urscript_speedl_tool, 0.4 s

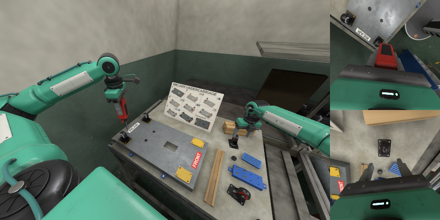R 469 532 453, 0 100 -1, 100 0 -8, 70. L -210 316 431, -1 100 1, -1 1 -100, 42. Base. Camera 644, 0 60 80, 100 0 0

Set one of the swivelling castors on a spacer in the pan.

speedl(in_tool([0.033, 0.002, 0.043, 0.00, 0.00, 0.46]), a=5) # right
rq_move(93) # right
speedl(in_tool([0.001, 0.000, 0.000, 0.00, 0.00, 0.00]), a=5) # left
rq_move(181) # left
set_base([0.000, 0.000, 0.000])
